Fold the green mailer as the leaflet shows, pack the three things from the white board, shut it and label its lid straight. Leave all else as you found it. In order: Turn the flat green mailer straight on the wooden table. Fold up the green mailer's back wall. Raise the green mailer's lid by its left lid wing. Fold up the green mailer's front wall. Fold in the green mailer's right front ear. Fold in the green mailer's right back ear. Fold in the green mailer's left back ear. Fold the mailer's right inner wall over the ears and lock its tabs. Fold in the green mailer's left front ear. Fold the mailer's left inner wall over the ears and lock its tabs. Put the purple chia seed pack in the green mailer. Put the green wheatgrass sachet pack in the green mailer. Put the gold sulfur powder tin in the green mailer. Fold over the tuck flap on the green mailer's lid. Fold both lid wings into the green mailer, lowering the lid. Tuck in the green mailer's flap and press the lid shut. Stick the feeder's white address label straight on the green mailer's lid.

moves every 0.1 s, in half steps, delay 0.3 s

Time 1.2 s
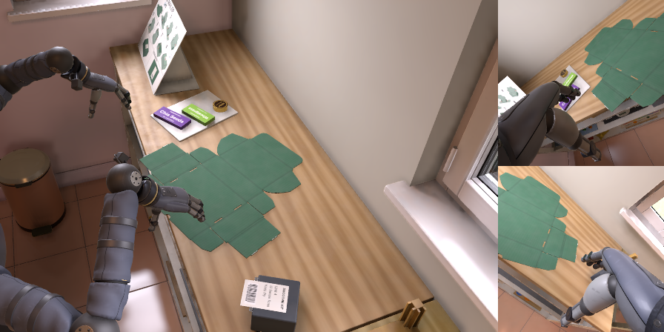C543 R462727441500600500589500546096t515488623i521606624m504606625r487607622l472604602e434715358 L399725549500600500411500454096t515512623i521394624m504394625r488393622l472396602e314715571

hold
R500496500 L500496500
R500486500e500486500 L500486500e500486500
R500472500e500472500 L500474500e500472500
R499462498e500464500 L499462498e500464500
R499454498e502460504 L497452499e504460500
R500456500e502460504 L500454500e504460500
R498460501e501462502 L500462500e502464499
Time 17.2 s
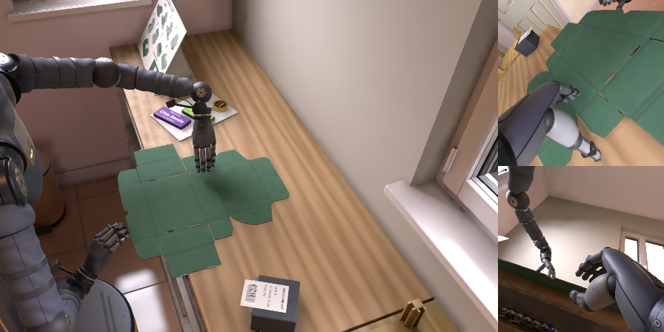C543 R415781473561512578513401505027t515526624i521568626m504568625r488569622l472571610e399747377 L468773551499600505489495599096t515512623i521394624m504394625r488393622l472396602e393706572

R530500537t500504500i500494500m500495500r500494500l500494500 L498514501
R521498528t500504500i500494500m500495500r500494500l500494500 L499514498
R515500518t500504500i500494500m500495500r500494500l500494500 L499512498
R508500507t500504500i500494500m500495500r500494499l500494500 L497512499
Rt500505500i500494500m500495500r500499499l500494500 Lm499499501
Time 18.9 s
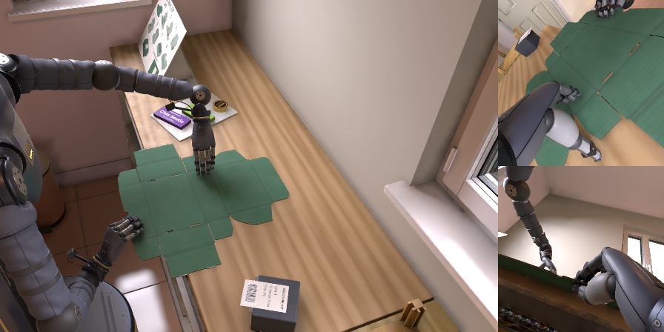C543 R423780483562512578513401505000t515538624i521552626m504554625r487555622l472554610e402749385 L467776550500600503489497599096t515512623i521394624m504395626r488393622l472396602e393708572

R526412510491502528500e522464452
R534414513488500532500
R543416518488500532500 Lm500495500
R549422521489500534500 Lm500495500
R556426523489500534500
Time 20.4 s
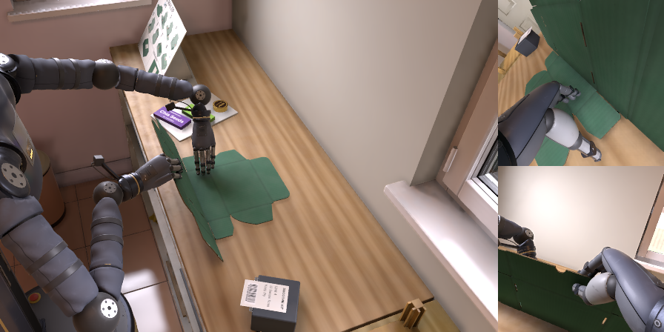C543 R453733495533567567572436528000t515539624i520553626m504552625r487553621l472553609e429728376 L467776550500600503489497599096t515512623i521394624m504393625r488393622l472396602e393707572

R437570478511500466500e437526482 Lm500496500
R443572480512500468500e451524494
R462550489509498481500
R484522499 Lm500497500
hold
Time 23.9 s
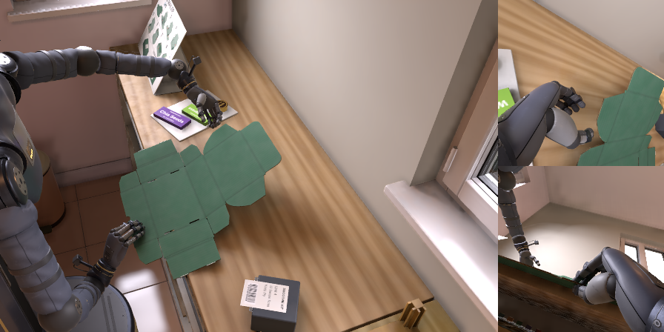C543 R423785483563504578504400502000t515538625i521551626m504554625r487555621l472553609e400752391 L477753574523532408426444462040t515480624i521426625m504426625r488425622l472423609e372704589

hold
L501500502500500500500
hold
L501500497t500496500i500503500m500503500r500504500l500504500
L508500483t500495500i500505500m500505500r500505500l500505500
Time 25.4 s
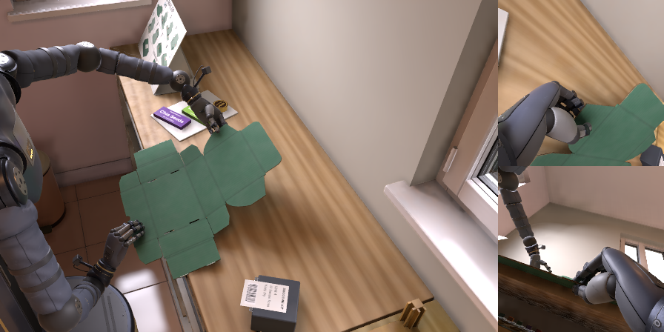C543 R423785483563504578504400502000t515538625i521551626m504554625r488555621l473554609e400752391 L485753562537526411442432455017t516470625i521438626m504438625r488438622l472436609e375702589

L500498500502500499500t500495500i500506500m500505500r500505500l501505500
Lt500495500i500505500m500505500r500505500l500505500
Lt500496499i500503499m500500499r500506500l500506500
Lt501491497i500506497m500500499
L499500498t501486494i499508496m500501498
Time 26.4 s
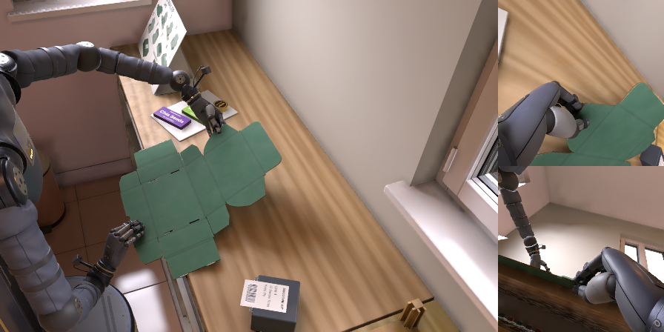C543 R423785483563504578504400502000t515538625i521551626m504554625r488555621l472554609e400752391 L485753562537527411442432455000t515460624i521445626m504448624r488451622l473450609e375702589

R497482499497500508500 L471482489503494468500
R498484501497500508500 L465478485502494466500
R500488500499500507500 L457474482507496466500
R500492500499500507500 L451472480510498469500
R501494502 L445472477510500469500
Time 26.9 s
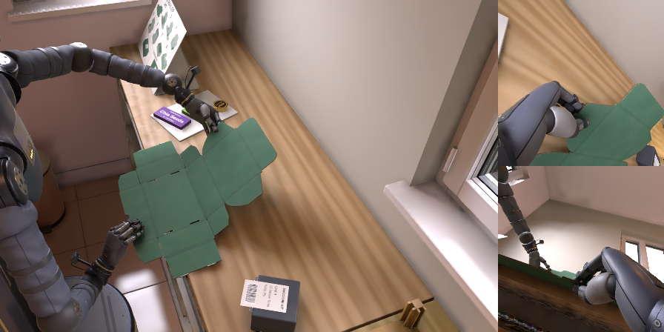C543 R423783483563508578508400504000t515538624i521551626m505554625r488555621l472553609e401751386 L480750560545520413431446452000t515460624i521446626m504448624r487452621l472450609e363707593

R501494502499500503500l500498499 L439474473510502469500
L436480470512502468500
L434486471512502468500
L433492469510502469500
L431498470509500467500
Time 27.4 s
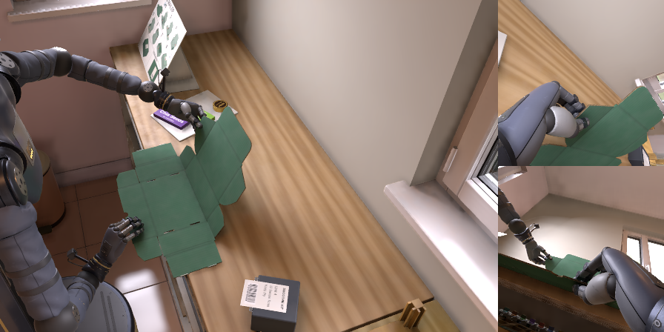C543 R423781483562512577513401505000t516538624i521551626m505554625r488554621l472553609e401750384 L468742556551515415421470447000t515460624i521446626m504448624r487451621l472450609e347712594

L429504471509500467500e417594415
L429510471510502469500e424586401
Rl501499500 L430518472510502469500t501485494i499507497r502505498e434584383
R501500502 L430530472510500469500e443576370
L433536473510500469500e456562370
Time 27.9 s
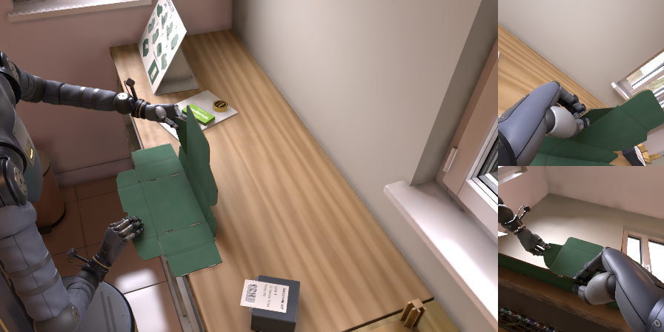C543 R423781483562512577513401505000t516538624i521551626m505554625r488554621l472553609e401750384 L448739548555508417416505445000t515461625i521448625m504448625r486449622l472450609e321737575

L436540476510500469500i500505498r501507497e470548382
L443546480510500469500e486536397
L448552482510502469500i500503499e498526413
L453558484510502469500e510520430
L460562485508500470500i499502499r502508497e517516446
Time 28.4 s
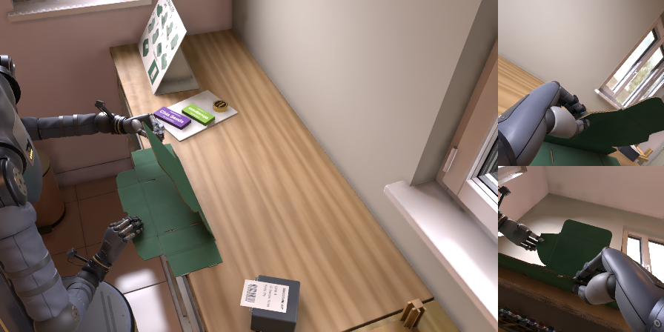C543 R423780483562512577513401505000t516538624i521551626m505554626r488555621l473553609e401750384 L432745541556502417422533447000t514463625i521450624m504448625r487447623l472450609e311750548

L476544491505500482500i500501500e515510469
L493522499
L499510503498502501500r501509496
hold
L502506504
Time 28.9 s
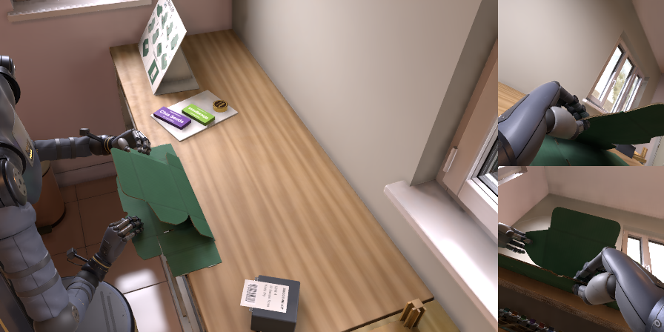C543 R423780483562512577512401505000t516538624i521552626m505554626r488555621l473553609e401750384 L420757537556495417434558452000t514464625i521451624m504447625r487444624l472450609e312755531

L504504505t502486496i499500500m500503499r501507497
L515488509495502513500t501495499i499500500m500501500r500503499
L531468515491502524500t500501500i500499500m500499500r500499500l500499500
L541460517488500527500t500502500i501498500m500498500r500498500l500498500
L545460517488500527500t500502500i501496500m500496500r500497500l500496500
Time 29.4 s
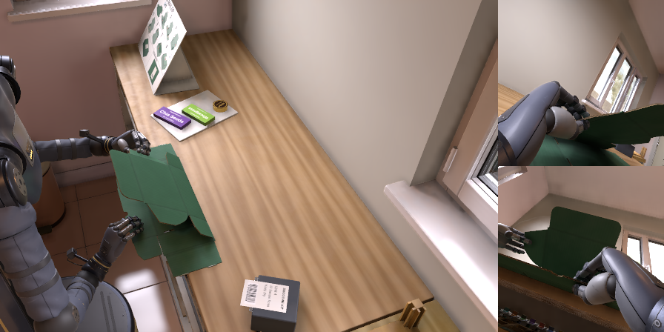C543 R423780483562512577512401505000t516538624i521552626m505554626r488555621l473553609e401750384 L421756537556495417434558452000t514464625i521451625m504447625r487444624l472450609e312755532

L545462517490500526500t500504499i501495500m500495500r500496500l500495500
L547466516489500525500t501509499i500487501m500489500r500487498l500483500e509476577
L550468517489500525500t501516500i500479501m500487500r501485498l500481500e516470587
L552472518489500529500t501521500i500472500m500478500r501483499l501478501
L553478520489500529500t500521500i499472499m500477500r500482500l498476499
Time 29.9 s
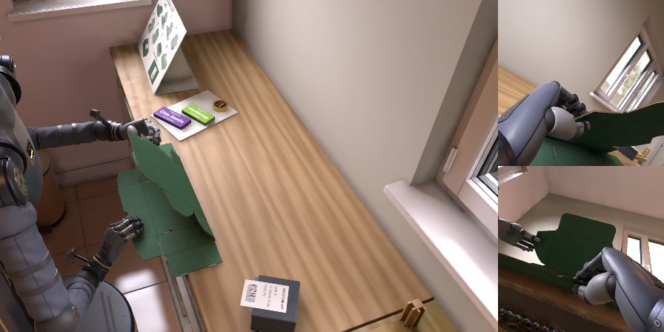C543 R423781483562512577513401505000t516538624i521551626m505554626r488554621l473553609e401750384 L432746542556501417422535448009t514468625i522446625m504442625r487439624l472445609e312751548

L555484523491500528500i499483499m500480499l500482499
L558490526489500529500i500494500m500490500r500490499
L558494531489498529500m500497500r500495499
L549496530490498526500l501499500
L535498534491500524500
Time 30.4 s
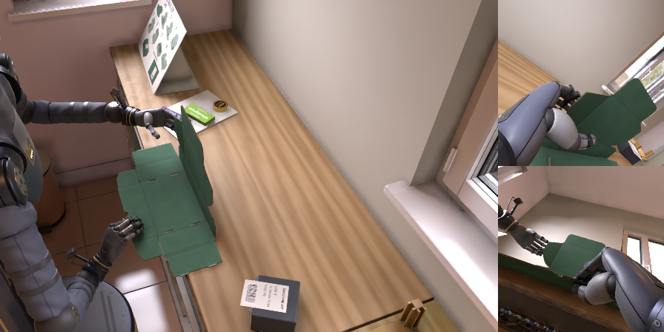C543 R423781483562512577513401505000t516538624i521551626m505554626r488554621l473553609e401750384 L445740546554506416416512446066t515494625i521411625m504413625r488415623l471412609e320741570

L514500551493500519500
L494502564497500512500e498464525
L482504548509510505500e492482512
L476506520523522496500
L460516494533530490500
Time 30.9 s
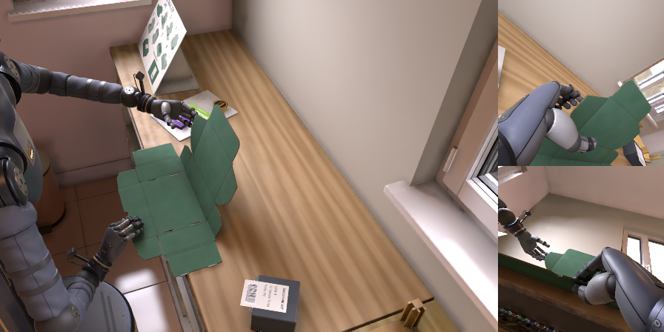C543 R423781483562512577513401505000t516538624i521552626m505554626r488554621l473553609e401750384 L456740557553511416417487446071t514496625i521411625m504410625r488410622l473410609e331724588

L445524477540538486500
L447528469543542483500
L459528468543542483500
L475532459541540484500
L486536449542540485500e529502500
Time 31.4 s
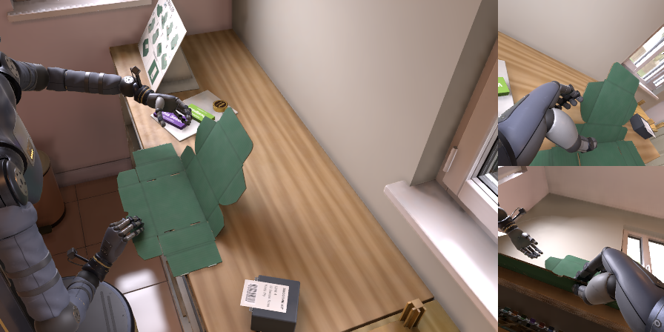C543 R423781483562512577513401505000t516538624i521552626m505554626r488555621l473553609e401750384 L446744560535529411407501464070t514496625i521411625m504410625r488410622l473410609e328723588

L494538439544542485500e538502500
L501536436543542483500
L508534435543542483500
L513530437544540485500
L520528434544540485500
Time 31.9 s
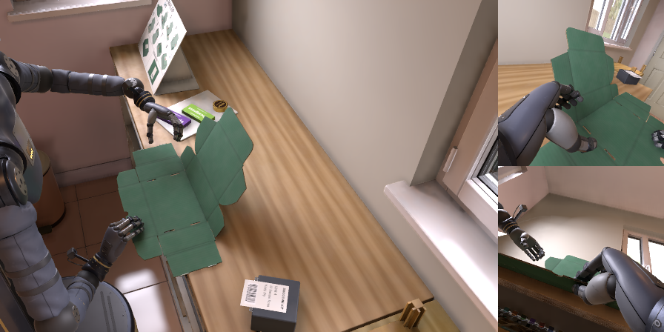C543 R423781483562512577513401505000t516538624i521552626m505554626r488554621l473553609e401750384 L438754548508561421403522508070t514496625i521411625m504410625r488410622l473410609e333724588

L524526427541540484500
L529524423541540484500
Rt503512496m500498499r500498499l501498499 L530522421543540483500
L528522426543540483500
L524522436543540483500
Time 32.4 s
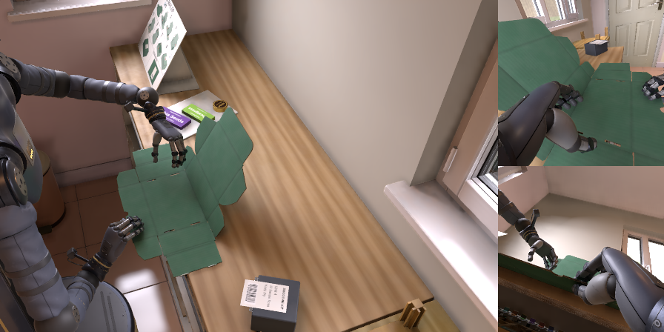C543 R423781483562512577513401505000t516538624i521552626m505554626r488554621l473553609e401750384 L442764531494587452419524553070t514496625i521411625m504410625r488410622l473410609e350727584

L517524455539536484500
L509526472532530488500
L502528486519518494500
L500528496
L498530501500502500500
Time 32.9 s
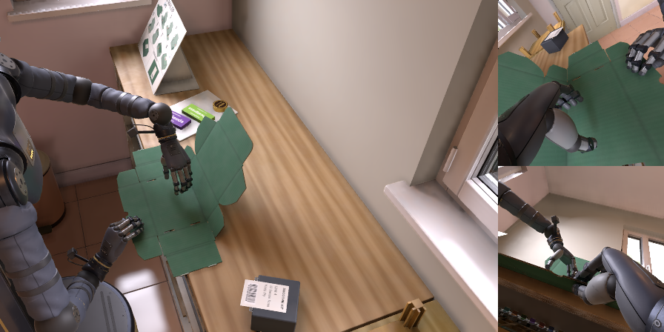C543 R423781483562512577513401505000t516538624i521551626m505554625r488554621l473553609e401750384 L449772514498600495451504587070t514496625i521411625m504410625r488410622l473410609e372727575

L499530503
Rt502512496i499494498l500499500 L498526501
Lt500499500i499499500
L497526503m500499501
Lt501498500
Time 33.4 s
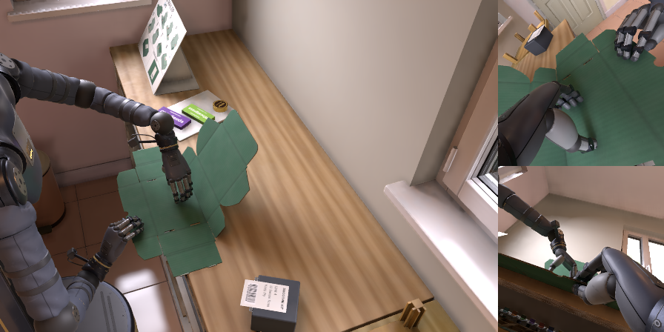C543 R423780483562512577512401505000t516538624i521552626m505554625r488554621l473553609e401750384 L450777513501600500456500590070t515497624i521412625m504411625r488410622l473410609e373728574

Rt502509497i500494498 Lt501497500i499498500m500498501
R503500501498498501500t501504499i500498499m500499500r500499500l500499500 Li499497500
R503500501495498498500t500499500i500501500m500501500r500501500l500501500
R503498503494498496500t500498500i499502500m500502500r500502500l500502500 L497528503t501496500
R503496503494498496500t500497500i499503500m500504500r500504500l500504500 Lm500498502
R503494503495500498500t500496500i500505500m500505500r500505500l500505500 Lt501496501
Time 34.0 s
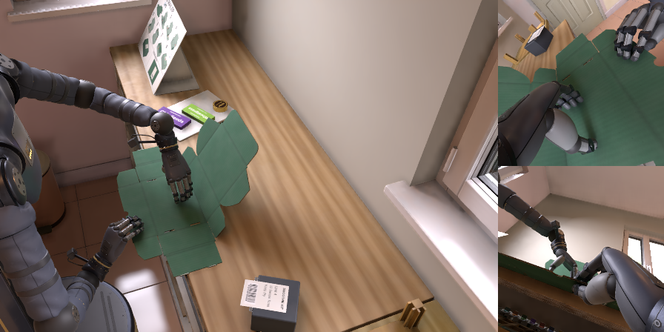C543 R423780483562512578512401506001t515538624i521552626m505554626r487555621l473553610e401749384 L450777513501600500456501590071t515497624i521412625m504411625r488410622l473410609e373728574

R503492503t500490500i500514500m500511500r500511500l500513500 Lt501495501i499497501m501497502
R503488503496502502500t500481500i500517500m500517500r500516500l499518500
R502484504496504502500t500485500m500512500l500512500
R501482502496504502500t500493500i501509500m500508500l500509499 Li500499500
R501480502495506504500 Lt500494500i500498499m500499500
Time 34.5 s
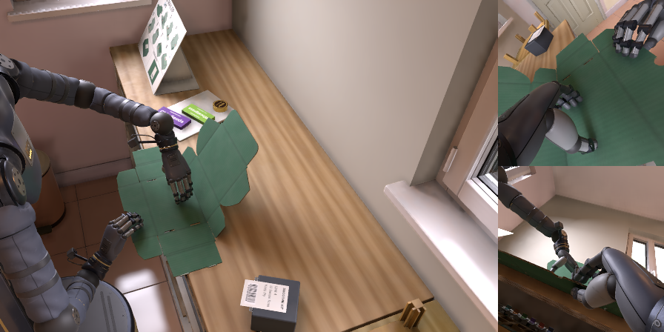C543 R423778484562515577510401511025t515526625i520566626m505567626r487567621l473567610e402748382 L450777513502600500456501590072t515497624i521409626m504412625r488410622l473410609e373728574

R502472505495508504500 Lt500491500i500501500m500501500
R503466507495512504500 Lt500489500i500502500m499502500
R506462508496514506500t500503499i500500499 Lt500491500
R509458509494514507500t501507499 Lt500493500i500501500m500501500
R516456510494514505500t502511499 Lt500495501
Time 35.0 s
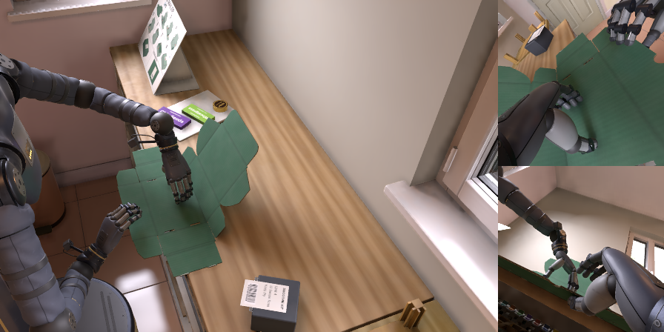C543 R423773484566520573513402515045t514515625i521575626m505575626r487574621l473576609e401747379 L450777513501600500456501590072t515497624i521409626m504411625r488410622l473410609e373728574

R523460512494514507500t502515499 Lt500495501i501500500m500500501
R529466515495516509500t502517499 Lt500496501
R534472517494516507500t502519498
R537480518494516507500t502520498
R541486519495516509500t502519497 Lt500495500
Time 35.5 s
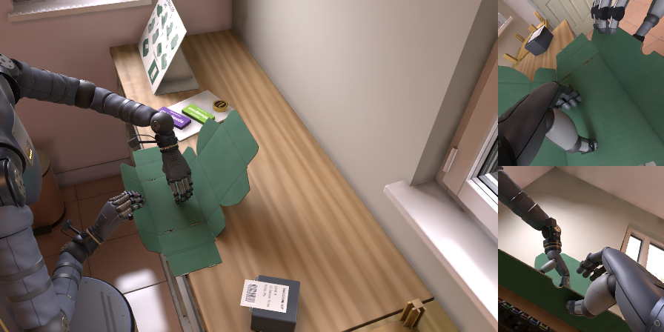C543 R426763486574528562522404518050t514509625i521574625m505575626r487574621l473576609e398747377 L450777513501600500456501590072t515497624i521409625m504412625r488410622l473410609e373728574

R544496520494516511500t501516498 Lt500494500
R545504521492516512500 Li500501500
R544510520491514513500t499507499
R544512515491514515500t499503499 Lt500496500i501500500
R543516511491516515500t499500500
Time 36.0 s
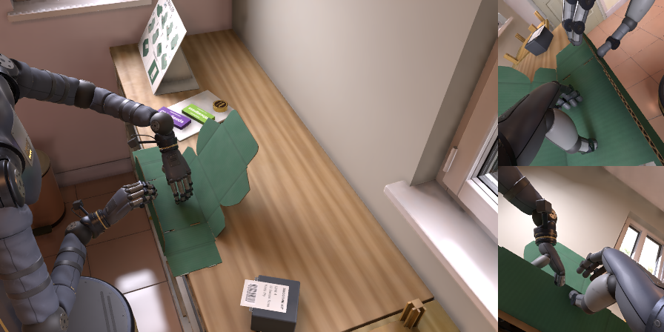C543 R436759491579538548533408519033t517526623i521575625m505575626r487574621l473576609e395750382 L450777513501600500456501590072t515497624i521409625m504412625r488410622l473410609e373728574

R536520508491516515500t499497501 Lt500497501
R511506491490512522500t498495501
R486488469486506533500t497493501e480498480
R477488449489502543500t497491501e483488457 Li500499500e496502502
R482500436495500551500t498492501e490478443 Lt500495500i500500501
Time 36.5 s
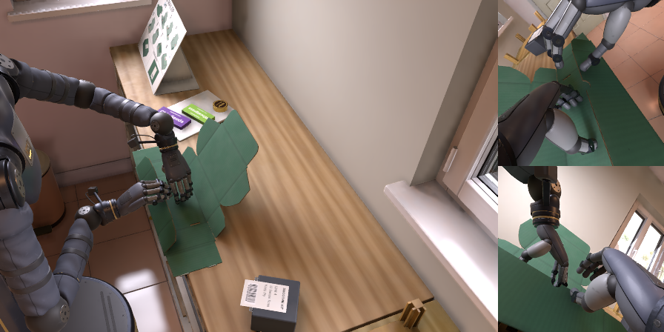C543 R445762493578552533548415520030t517529623i521575625m505575626r487574621l473576609e393754390 L450777513501600500456501590072t515497624i521409625m504412625r488410622l473410609e373728574

R491514432500496553500t498494501e503466428 Lt500494500
R501526429503494554500t499496501e520452418 Lt500493500i500501500
R511534427504492553500t500499500e536436411 Lm500501500
R522538428509492553500t501501500e550416407
R536540429511490552500 Lt500494500
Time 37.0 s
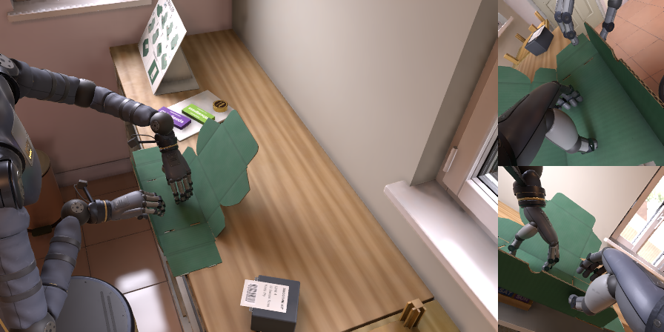C543 R439763475543585531582449526042t514518625i521575625m505575626r487574621l473576609e391746373 L450777513501600500456501590072t515497624i521409626m504411625r488410622l473410609e373727574

R548534432513490547500t501501500 Lt500495501i500500501m500500501
R537520455509494529500 Lt500496501
R517506484
Lt500495501
Lt500491500i500502500
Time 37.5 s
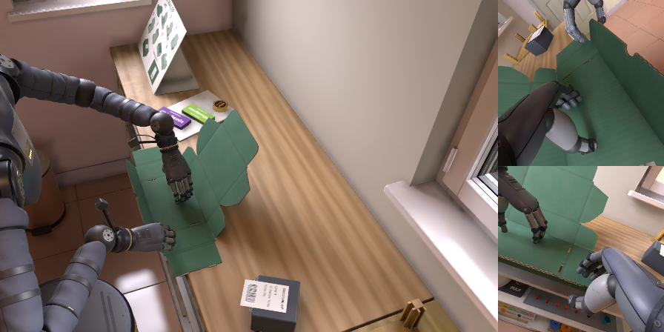C543 R445772458505592540594482530041t515519625i521575625m505575626r487574621l473576609e403725353 L450777513501600500456501590072t515498624i521409626m504412625r488410622l473410609e373727574

Lt500488500i500504500m500502500
R503504501501500502500 Lt500486500i500505500
R514498507 Lt500487500i500504500
R539490518 Lt500489500i500503500m500501500
R554482528496498502500 Lt500492500i500502500
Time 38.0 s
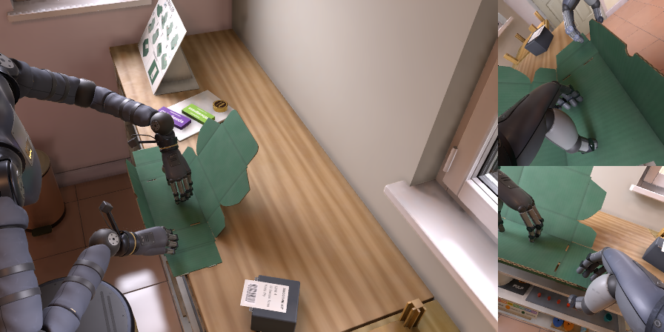C543 R445772457503591541594484530041t515519625i521575625m505575626r487574621l473576609e405721351 L450777513501600500456501590072t515497624i521409626m504412625r488410622l473410609e373727574

R557482538493498503500 Lt500495500
R547484549489498505500t500502500 Lt500498500m500500501
R530490561485496507500
R512498569482494508500t501504499e553540583 Lt500500501m500499501
R496506572480496509500e549540592 Li500501500
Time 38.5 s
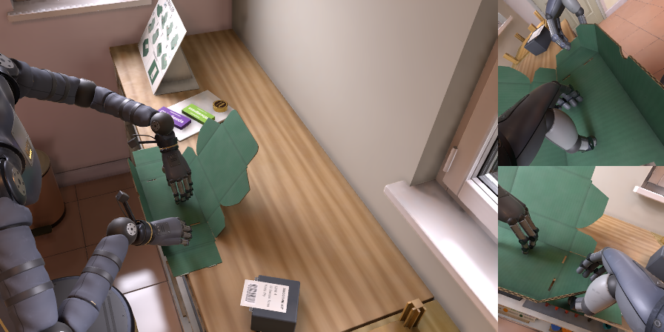C543 R456768463501593538594486532043t515517625i521575625m505575626r487574621l473576609e412724357 L450777513501600500456500590067t515493624i521410625m504412625r488410622l473410609e373727574

R481512568477496508500t502504499e535538592
R467520559479496507500t502503500e520534583 Lt500501500i500499500
R459526545485498507500e507530563
R453528528t502500501e489526534
R476516509
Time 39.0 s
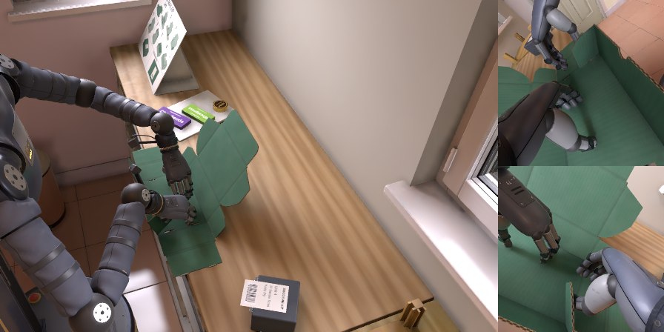C543 R454769481492598520593500537039t514521624i521575625m505575626r487574621l473576609e424735380 L450777512501600501456500590067t515494625i521410625m504413625r488410622l473410609e373727574

R520494491504500498500t501498501
R550478475509500496500t500497500
R549476458513502494500
R537482446517504494500
R533490437518504496500t499499500
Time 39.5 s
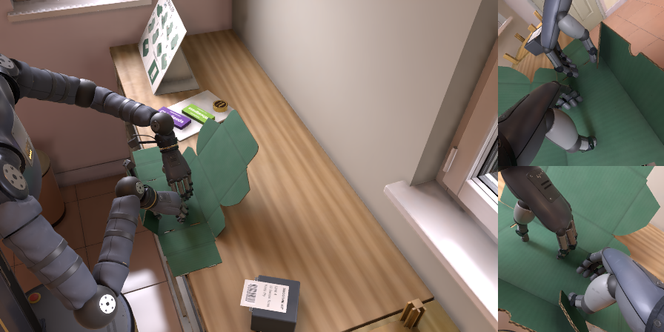C543 R452770483492598519593501538039t516521625i521575625m505575626r487574621l473576609e425737384 L450777513501600500456500590067t515494624i521410625m504413625r488410622l473410609e373727574

R541500431515502500500
R561512426511500504500e492434425
R572518432508498507500
R575518448507498510500
R573518473505498511500
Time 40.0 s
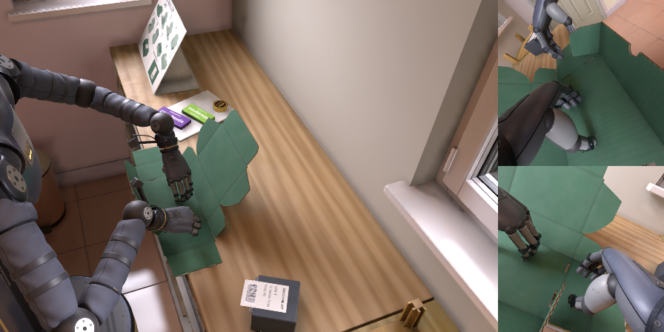C543 R461768467494595532593494535041t515519624i521575625m505575626r487574621l473576609e420728367 L450777513501600500456500590067t515494624i521410625m504413625r488410622l473410609e373727574

R576514503501498508500
R574510523499498507500
R569508530496496506500
R550508537496498506500
R515508548
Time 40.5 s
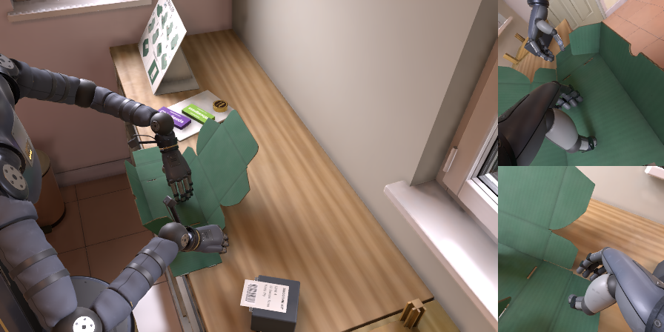C543 R483772460485592535593500537041t515519624i521575625m505575626r487574621l473576609e427719365 L450777513501600500456500590067t515494624i521410625m504413625r488410622l473410609e373727574

R486506550498500501500
R473498537
R464484517
R452474496499500498500
R443472495496500495500
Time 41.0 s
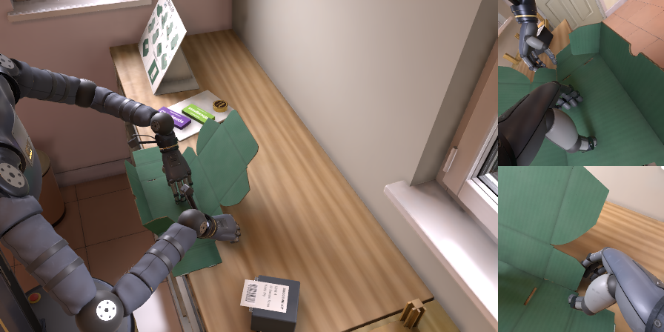C543 R486773470482593533592504539041t515519624i521575625m505575626r487574621l473576609e432723374 L450777513501600500456500590067t515494624i521410625m504413625r488410622l473410609e373727574

R439478517492502493500i500499500e494504496
R443488539491502489500
R452500555489502485500i500498500
R465510562487502486500
R475520566488502488500
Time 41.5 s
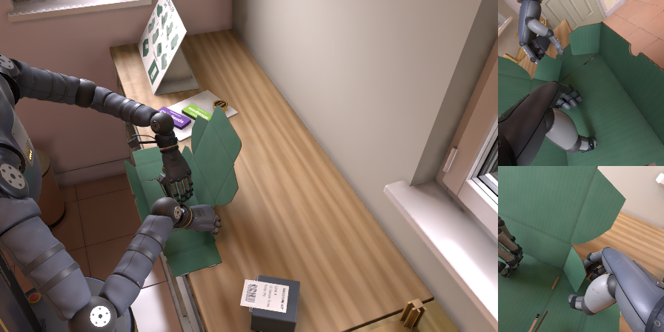C543 R472767472487595530593501537041t515519624i521575625m505575626r487574621l473576609e429724371 L450777512501600500456500590067t515494624i521410625m504413625r488410622l473410609e373727574

R493530567491502489500i500499500
R513538562492500493500
R516530541
R503504501501500502500
R494482468504500505500i500501500m499500500
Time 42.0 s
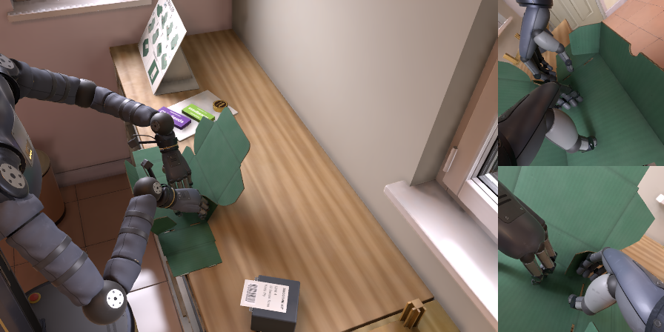C543 R465771488500598521593493535040t515519624i521573625m505575626r487574621l473576609e430735388 L450777513501600500456500590067t515494624i521410625m504413625r488410622l473410609e373727574

R498472448505498506500e500470438
R510474440507498510500e501460429
R524482436511498515500e496454425
R525490449510498513500
R517496475505498506500
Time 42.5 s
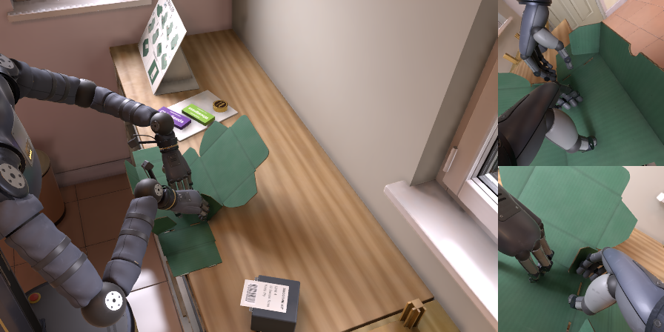C543 R465768483497597523593494536040t515519624i521574625m504575625r487574621l473576609e430733386 L450777513501600500456500590067t515494624i521410625m504412625r488410622l473410609e373727574

hold
hold
hold
R503502501
hold
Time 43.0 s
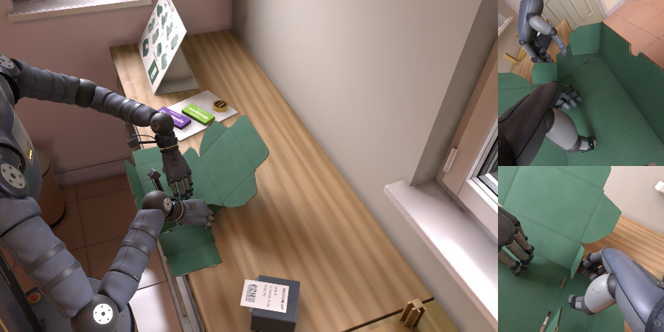C543 R469766475490595528593499537040t515519624i521574625m503575625r487574621l473576609e429726374 L450777513501600500456500590067t515494624i521410625m504413625r488410622l473410609e373727574

R505504502
hold
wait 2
R497460488493486490500t500493500i500508500m501507500r500508500l500507500 L494504507
R491422476488470479500t500488500i500513500m501512500r500513500l500513500 L493482510499498503500t500503500m500497500r500499500l499497499
R490430483488458479500m500511500 L493470514496486502500t500503500i500499500m500498500r500498500
